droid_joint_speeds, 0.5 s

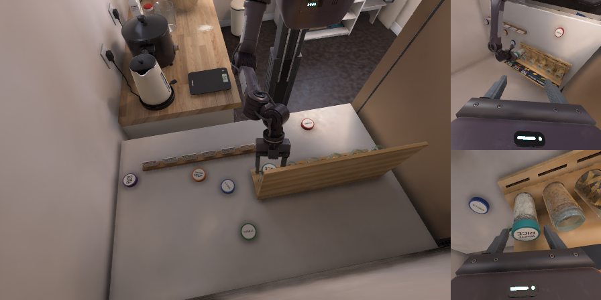R joints 30 15 -3 78 -49 -75 58, 663 -267 145, 46 -7 -89, 15 99 0, 76. L joints 151 58 -84 139 -67 35 -152, 333 67 543, 46 -45 -76, -9 83 -54, 80. Torso joints 883. Base. Camera 971 -427 862, -50 1 -87, 10 99 -4

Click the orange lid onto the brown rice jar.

[-0.07, -0.14, 0.40, 0.21, -0.32, -0.24, -0.04, 0.26, 0.00, 0.00, 0.00, 0.00, 0.00, 0.00, 0.00, 0.27, 0.000, 0.000, 0.000, 0.000]
